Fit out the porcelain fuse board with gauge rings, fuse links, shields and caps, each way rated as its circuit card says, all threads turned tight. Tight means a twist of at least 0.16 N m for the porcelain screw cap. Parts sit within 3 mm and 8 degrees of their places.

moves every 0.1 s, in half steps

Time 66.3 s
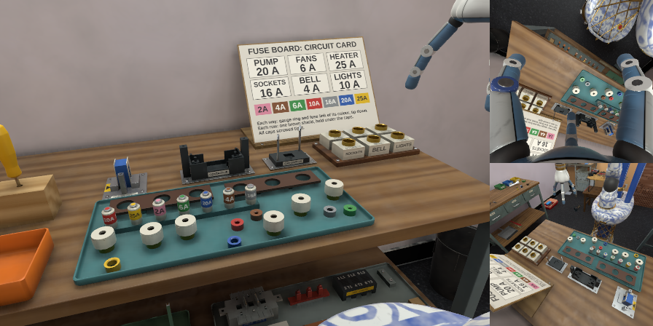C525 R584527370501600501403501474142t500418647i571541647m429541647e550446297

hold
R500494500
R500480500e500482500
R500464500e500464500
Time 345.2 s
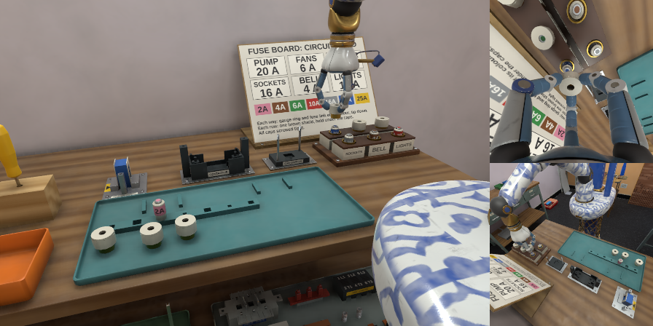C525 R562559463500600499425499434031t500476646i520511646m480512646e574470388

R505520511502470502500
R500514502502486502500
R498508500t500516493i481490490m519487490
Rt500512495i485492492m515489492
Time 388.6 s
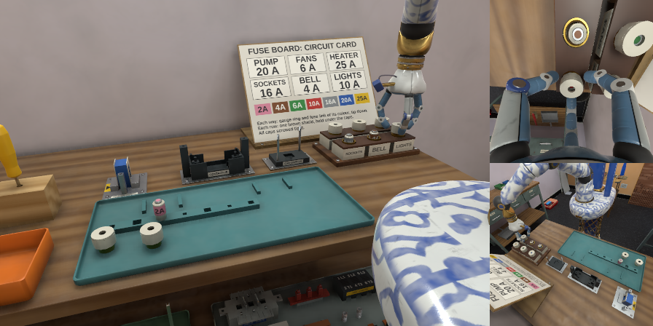C525 R603572457500600501509499600046t500469647i527515647m474516646e575472389

R500498500500386500500
R502498500500388500500
R500498502500388500500
R500498500502386502500e524492497
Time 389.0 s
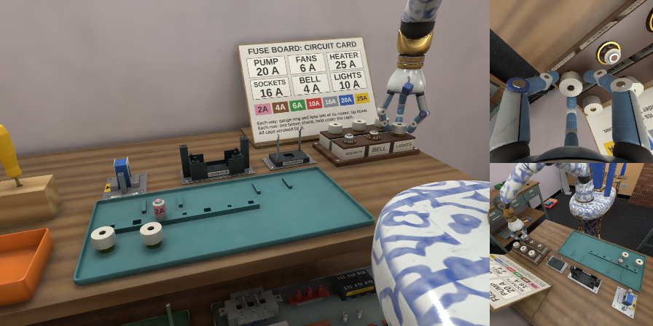C525 R603572456500600500433500574046t500469647i527515647m474516646e581469388

R500500500502386502500
R500500500500388500500
R500498500500388500500
R502498500502386500500
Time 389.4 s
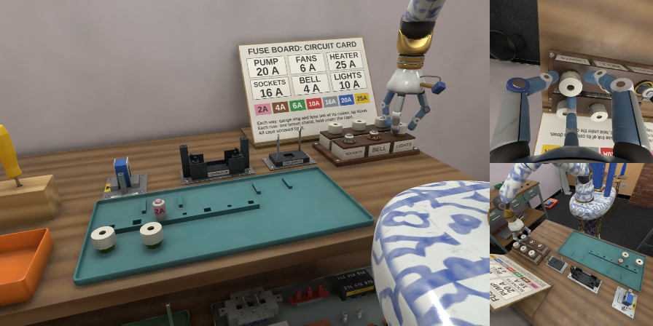C525 R603572456500600500400500501046t500469647i527515647m474516646e587468388

R502498500502386500500t500505500i496497500m504497500
R502498500502386500500
R500498500500408500500t500505500i496497500
R500498500500450500500t500505500i495498500m504498500
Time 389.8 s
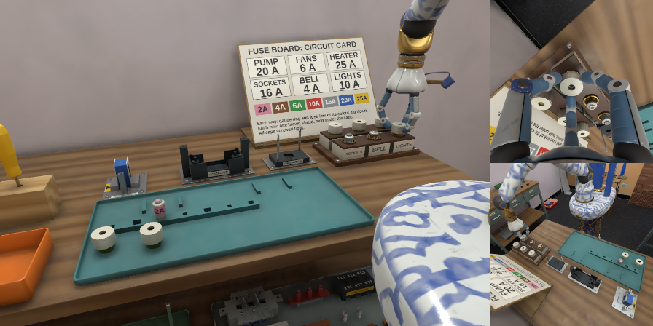C525 R603572456500600500424500435037t500474647i523513647m477513646e593467386

Rt500505500i495498500m504498500
R500500500t500501500i499499500m501500500
Rt500507497i491494496m509495496
R500502500500522500500t500514493i482489490m518490491
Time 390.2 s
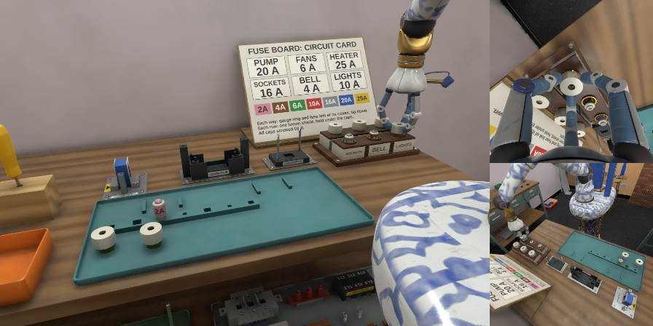C525 R603572456500600500424500435033t500476647i521513647m478512646e593467386

R500502500500564500500t500520490i475485485m524486486
R500500498500598500500e468502505
R498500498498612500500t500518492
R498500498498614500500i476487487m521486488
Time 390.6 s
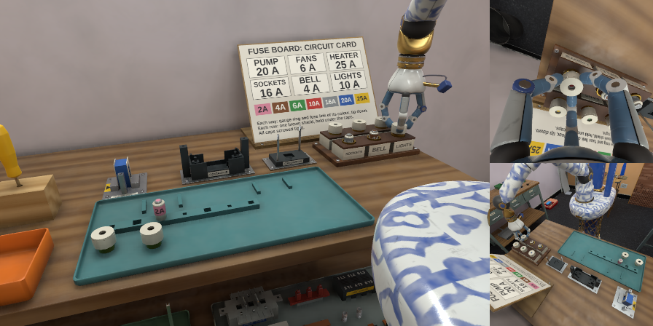C525 R603572456500600500400500498031t500477646i521511646m480512646e588468387

R498500498498614500500i476488487
R498502498500614500500
R498502498500612500500
R498502498498612500500
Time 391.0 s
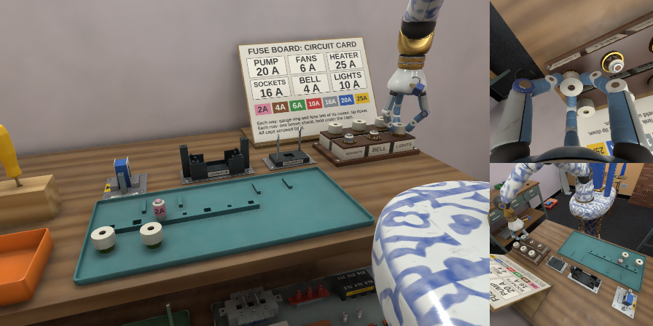C525 R603572456500600501431500572031t500477646i520511646m479512646e583469388

R498502498498612500500e467514507
R498502498498614500500
R498502498498614500500
R498504498498614500500
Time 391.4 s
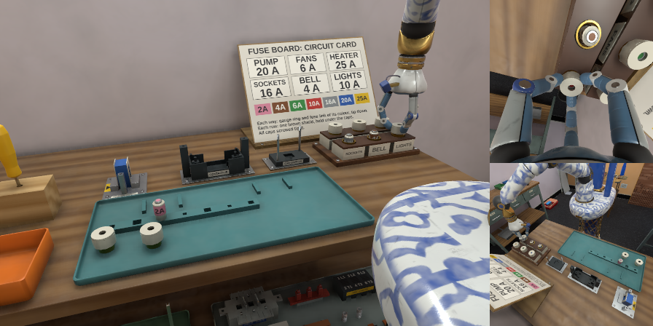C525 R603572456500600500506500600031t500477646i520512646m479512646e577471389

R498504498498614500500
R498504498498612500500
R500504498498612500500e472518504
R500504498498614500500
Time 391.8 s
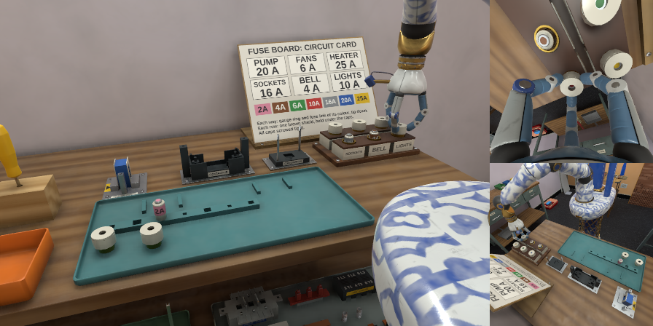C525 R603572457500600500570500572031t500477646i521512646m480513646e572474390

R498504498498614498500
R500504498498614498500
R500506498498614500500
R500506498498614500500
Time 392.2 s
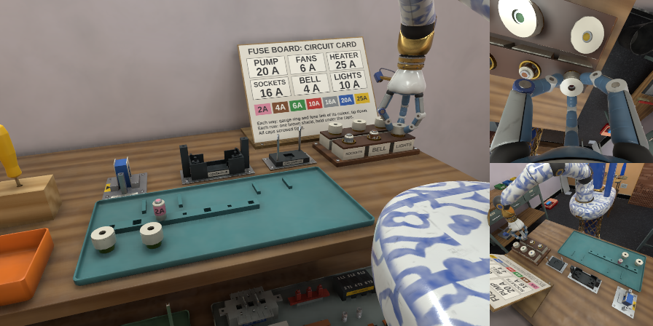C525 R603572457500600501599500487031t500477646i521511646m480513645e567477390

R499506496498614500500m521485488e477522505
R499506496496614501500t500510496i486493494m512491494
R499506496496614501500t500501500i498499500m501499500
R500506498498592498500t500499500i500501500m499500500
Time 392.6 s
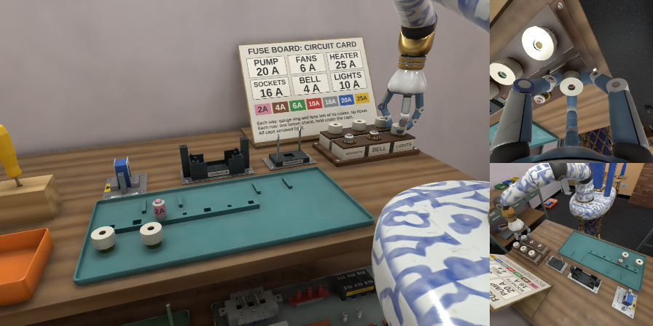C525 R603572457500600501566501425032t500476646i522511646m480513646e563481391

R500506498498550498500t500499500i500502500m498501500
Rt500499500i500502500m498501500
Rt500498500i501502500m497501500
Rt500497499i503502499m497502500
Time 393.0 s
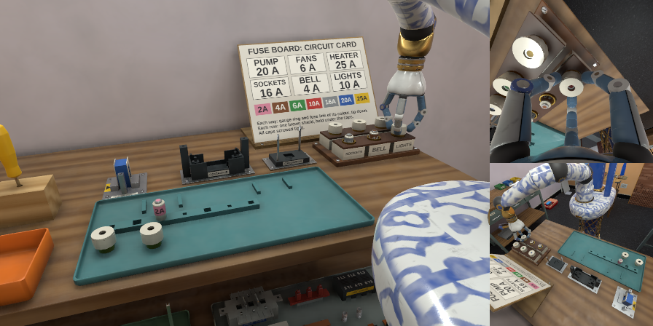C525 R603573456500600500548500412038t500473647i524513647m478514646e562482391

Rt500497499m498501500
Ri502501500
R500500500500476500500t500498500m498500500
R500500500502432502500t500499501i501501501m498500501
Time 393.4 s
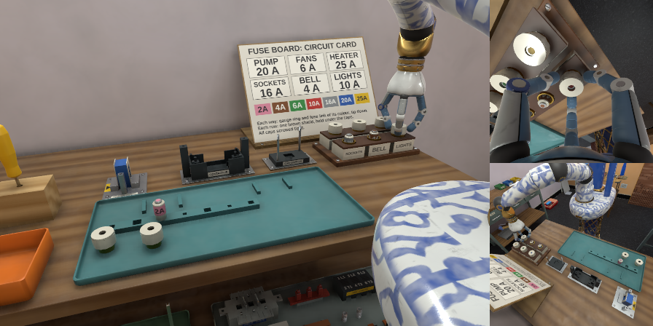C525 R603573456500600500559500419043t500470646i526515646m476515646e562482391

R500498500502398502500t500499501e512486497
R500498500502388502500m498501501
R500498500502386500500
R502498500502386500500
